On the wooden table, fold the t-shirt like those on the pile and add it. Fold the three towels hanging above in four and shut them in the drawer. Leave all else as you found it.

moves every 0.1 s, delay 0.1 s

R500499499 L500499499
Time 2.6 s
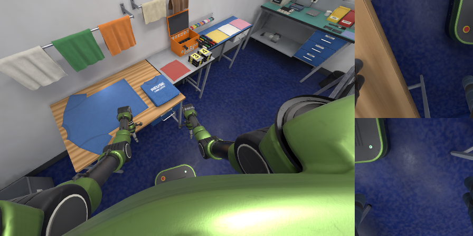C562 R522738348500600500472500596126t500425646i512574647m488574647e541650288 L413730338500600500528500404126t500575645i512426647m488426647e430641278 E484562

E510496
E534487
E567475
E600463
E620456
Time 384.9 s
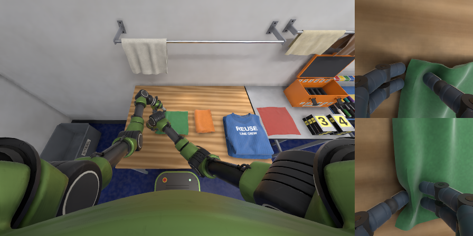C560 R462709347520596518598479500015t500484644i512516645m488516645e528646275 L463709383514599500599486500024t500521646i512480647m488480646e442639298 E500560

R504499499500500497500t500509497i500492498m500494499 L503500499500500498500t500481492i500514495m500515495
R504500499500500497500t500519491i500485494m500486495 L503500499500500497500t500472486i500522491m500522491
R503499499500500497500t500525487i500479491m500480492 L503499499t500473484i500522490m500522490
R503500499 L503499499500500497500t500479488i500518492m500518492
Rt500522488i500479491m500480491 L503499499500500497500t500479488
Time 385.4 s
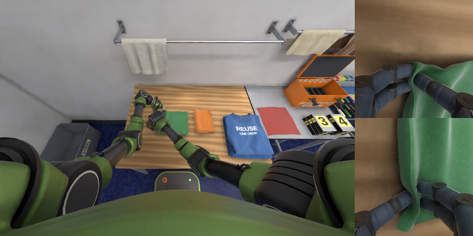C560 R463709347524595518597475500005t500490641i512512645m488513645e527646275 L464709383517599500599483500000t500508640i512491643m488491643e441639298 E500560

R503500499t500524486i500478489m500478490 L503499499t500478487i500518492m500518492
Ri500477489
hold
hold
Rt500525485m500478489 Lt500477486i500518491m500518491
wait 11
R502498499 L502497500
R502495499 L502494500500499501500
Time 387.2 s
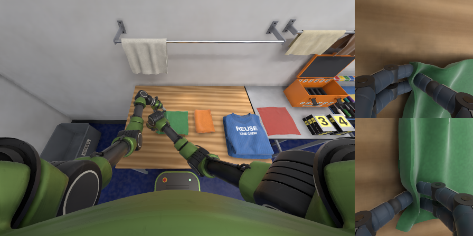C560 R464709348525595518597474500004t500490641i512511645m488512645e527646275 L464709383519598500598481500000t500508641i512492643m488492643e441638298 E500560

R504491499500500501500 L504489500
R505487499500500502500 L505486499501500502500
R506484499 L506484499501500502500
R507483498500500503500 L507483498500500503500
R508483498 L508484499500500503500
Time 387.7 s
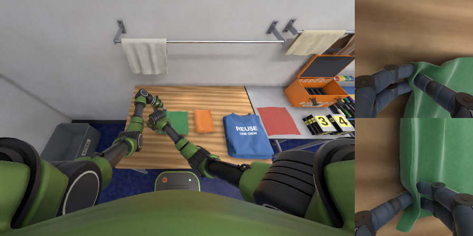C560 R465706347524595518597476500003t500491641i512511645m488512645e528646274 L465706383518598500598482500000t500508641i512492643m488492643e442639297 E500560

R509484499500500503500 L509484499500500503500
R510484499500500503500 L510485499500500503500
R511485499501500503500 L511485499500500503500
R512486499500500503500 L512486499500500503500
R512488499500500503500 L513487499500500503500
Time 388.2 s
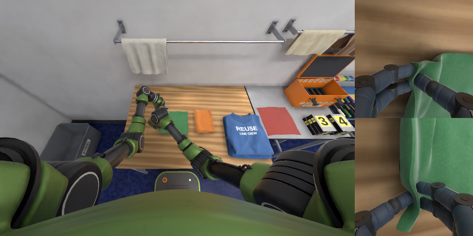C560 R468700347520596518598479500003t500491641i512511645m488512644e531648273 L468700383514599500599486500000t500508641i512492643m488492643e444640296 E500560

R511489499500500503500 L512489499
R510492499 L510491499500500502500
hold
R503497499
R501498499 L502498500
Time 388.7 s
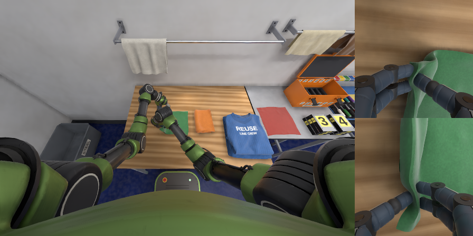C560 R472696347517597518598482500003t500491641i512511645m488511644e534649271 L472696383511599500599489500000t500508641i512492643m488492643e446640296 E500560

hold
hold
hold
R503497499500500501500 L503497499
R506495499500500502500 L506495499500500501500
R511492499 L511492499500500502500
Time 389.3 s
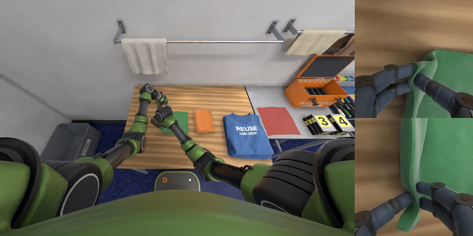C560 R472696347517597518598482500003t500491641i512511645m488511644e534649271 L473696383511599500599489500000t500508641i512492643m488492643e446640296 E500560

R515490499500500503500 L515490499501500503500
R518489499500500503500 L518489499501500504500
R520489498500500504500 L520489499500500504500
R521491498500500504500 L521491499500500504500
R521492498500500504500 L521491499500500504500
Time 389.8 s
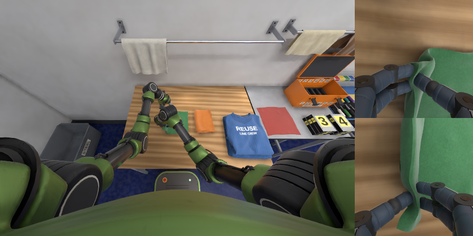C560 R477693347514598517599486501003t500491641i512511645m488511644e538650269 L478693383507600500600493500000t500507641i512492643m488492643e448640296 E500560

R522494499500500504500 L522494499500500504500
R522496499500500504500 L522495499500500504500
R522498499500500504500 L523498499500500504500
R522500498500500504500 L522500499501500504500
R522502499500501504500 L522502499501500504500
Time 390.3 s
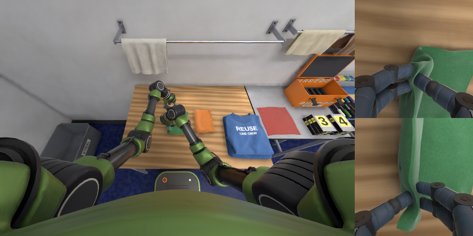C560 R485691347508598517600491501003t500491642i512510645m488511644e542652265 L486690383501600500600499500000t500507641i512492643m488492643e453638298 E500560

R522504499500500504500 L522504499501500504500i500519491
R522506499500500504500 L521505499500500504500
R521506499501500504500 L521506499500500504500
R521507498501500504500 L521507499500500504500m500519491
R520507499500500504500m500479490 L521507499500500504500
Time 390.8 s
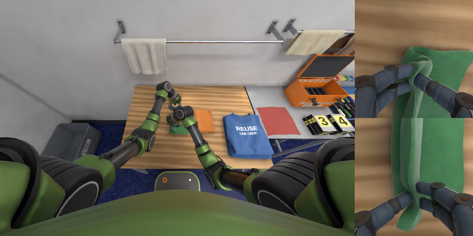C560 R493692348503598517600497501003t500491642i512510645m488511644e547653262 L494692383496600500600504500000t500507641i512492643m488492643e457637299 E500560

R520509498500500504500 L520508499501500504500
R519510499500500505500 L519509499501500504500t500477486
R519511499500500505500 L519511499501500504500
R518512499500500505500 L518512499500500504500
R517513498500501504500 L517513499500500504500
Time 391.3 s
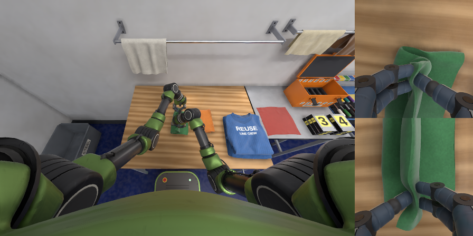C560 R501696348497598517600503501003t500490642i512510645m488511644e550654258 L501696383490600500600510500000t500508641i512492644m488492643e462635301 E500560

R516514499500501504500 L516514499500500504500
R515515499501500505500 L516514499501500505500
R515515499500500505500 L515515499500500505500
R512514498500500505500 L512514499500500505500
R510510499500500504500 L509511499
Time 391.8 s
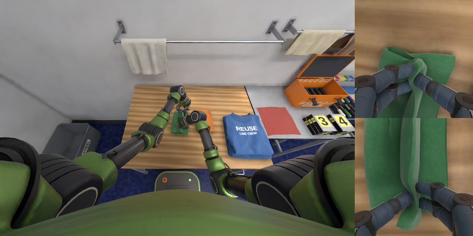C560 R507702348491598517600509500003t500490642i512510645m488511644e552654254 L508701383484599500599516500000t500507641i512492644m488492643e467631303 E500560

R506507499 L506507499501500502500
hold
L500501499
hold
hold
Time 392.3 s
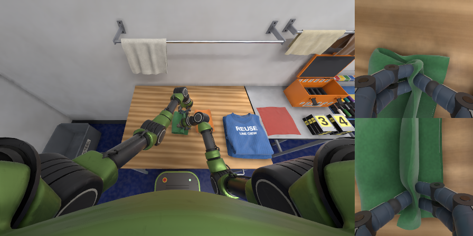C560 R509704348488598517599512500003t500490642i512510645m488511644e552654254 L510704383481598500598519501000t500507641i512492644m488492643e469629305 E500560

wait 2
R500498498500500499500 L499499499500500499500t500477487
R499498498500500498500t500523487i500480490m500481491 L499499499500500498500t500478487i500518491m500518492
Rt500518491i500484493m500485494 Lt500484492i500512494m500512495
R499498499500500498500t500515493i500487494m500487495 L499499499500500498500t500499500i500500499m500500501
R499498499500500498500t500510496i500491496m500492497 L499498499500500498500t500510504i500491503m500491503
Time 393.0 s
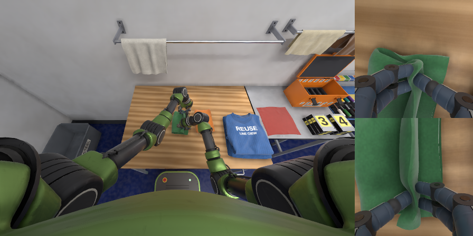C560 R509704348489598517599511500003t500490642i512510645m488511644e552654254 L510704383482598500598518501000t500507641i512492644m488492644e469629305 E500560

R499498499500500497500t500499501i500501499m500501500 L499498499500500497500t500513504i500490502m500489502
Rt500490503i500509501m500508502 Lt500515504i500488503m500487502
R500498499501500497500t500489503i500508501m500508502 L499498499500500497500t500508501i500490502
Rt500486502i500512501m500512501 Lt500505500i500488501m500492500
R499498499500500498500t500493501i500506500m500505500 L499499499500500498500t500503500i500493500m500497500
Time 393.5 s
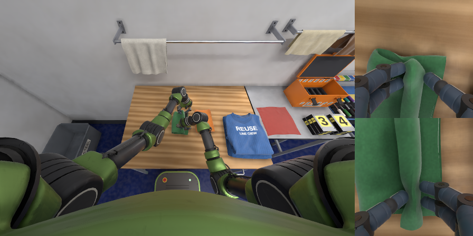C560 R509704347492598517600508500018t500482645i512517646m488517646e552654254 L510704383485599500599515501027t500523646i512479647m488478647e468630304 E500560

R499499499500500498500t500494500i500507500m500506500 L500499499500500498500t500504500m500497500
R499498500500500497500m500504500 L500498499500500497500t500505500m500497500
Rt500495500i500505500m500506500 Lt500505500i500498500m500496500
R499498499500500498500i500504500 L499498499500500497500m500496500
R499498499500500498500t500495500i500505500m500505500 Lt500504500i500496500m500495500
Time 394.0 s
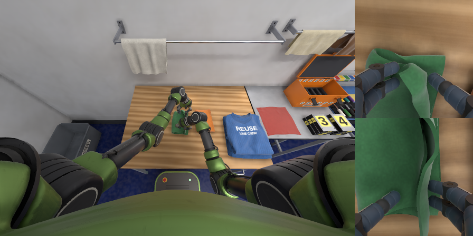C560 R509703348495598518600505500037t500472645i512527646m488526647e552654254 L510703383489599500599511501039t500529646i512472647m488473647e467631304 E500560

R500498499500500497500t500496500m500504500 L499498499500500498500
Rt500494500i500505500m500505500 L499498499500500498500t500505500i500495500m500495500
R500498499500500498500t500496500 L499498499500500498500m500497500
R499499499500500498500t500496500i500504500m500504500 L499498499500500498500t500504500i500496500m500496500
R499499499i500503500 L499498499500500498500t500503500
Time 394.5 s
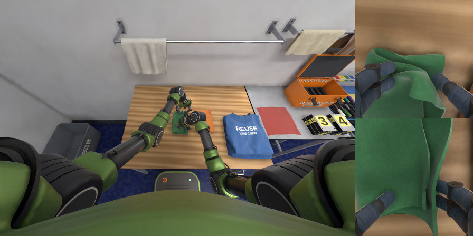C560 R509703348498598517600502500050t500465645i512533646m488533647e551654255 L510703383491600500600509501050t500534646i512467647m488467647e466631303 E500560

hold
hold
hold
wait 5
R502497499500500498500 L503497498500500498500
R505493498500500496500 L506493498500500496500
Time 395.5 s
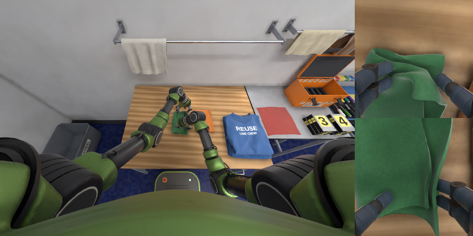C560 R509703348500598517600500500055t500463645i512536646m488535647e551654255 L510703383493600500600507501055t500537646i512465647m488465647e465632303 E500560

R511489498500500493500 L511489497500500493500
R516486498500500490500 L515487497501500491500
R520487498500500489500 L520488497500500489500
R523489499500500489500t500501500i500499500m500499500 L523490497500500489500t500499500i500501500m500501500
R526493499500500492500 L526493498
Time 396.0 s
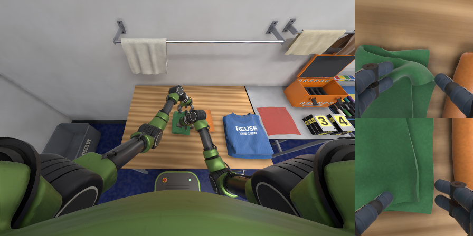C560 R515699347510598518600490501055t500463645i512536646m488535647e551654255 L515699383503600500600497501055t500537646i512465647m488465647e465633302 E500560

R527496499i500500501 L527496498
R528498498t500505500i500496500m500496500 L528497499t500495499i500504499m500504499
R528498498t500503500i500497500m500498500 L528498499t500497500i500503500m500503500
R527495499t500510498i500492499m500493499 L527494499t500491498i500507499m500507499
R525491499t500499500i500499500m500499500 L525491498t500500501i500501500m500501500
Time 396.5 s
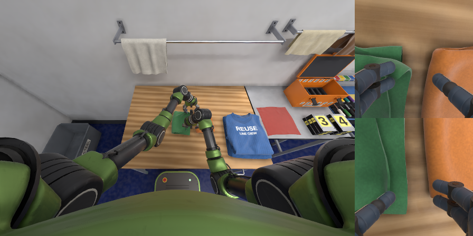C560 R525698347515597518599485501048t500467645i512532647m488533647e552654254 L526698383508600500600492501048t500533645i512468647m488468646e469630304 E500560

R520485499t500498500i500501500 L519484499t500502500i500499500m500499500
R513479499t500496501 L513479499
R507474499 L506474499
R503473499m500501500 L503472499
R501475499 L501475498
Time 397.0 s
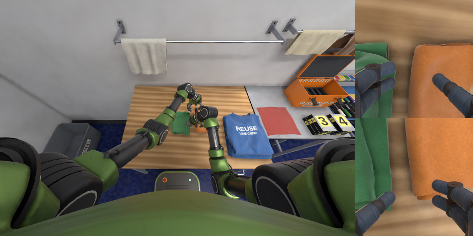C560 R532691347515597518599485501048t500467645i512532646m488531647e553654254 L532691383508600500600492501048t500534645i512468646m488468646e472628305 E500560

R500480499 L500480498
R500487499 L500487498
hold
hold
L499498499
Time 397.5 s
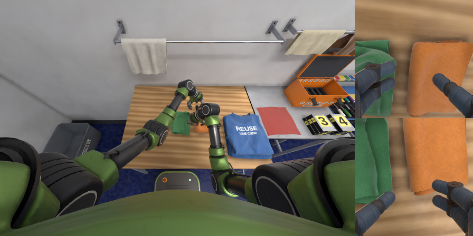C560 R532685347515597518599485500048t500466646i512532646m488532647e552654256 L533685382508600500600492501049t500534645i512468646m488468646e472628304 E500560

hold
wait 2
B500501500
B497507500
B491518499
B485531499
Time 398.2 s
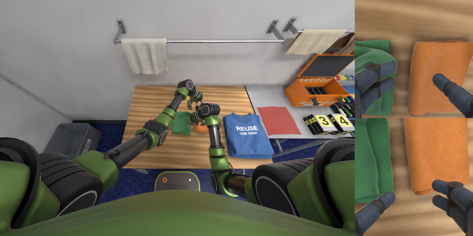C560 R531685347515597517599485501048t500466646i512532646m488532647e552654255 L532685382508600500600492501049t500534645i512468646m488468646e471628304 E500560

L495497496501500499500 B480543499
B476552499
L496498498 B473556498
B473557498
B474554498
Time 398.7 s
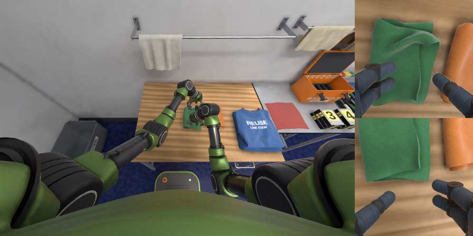C560 R532685347515597518599484501048t500466646i512532646m488532647e556654257 L532685382509600501600491501049t500534645i512468646m488468646e475629305 E500560

B477548498
B482539499
B487528499
B493515500
hold
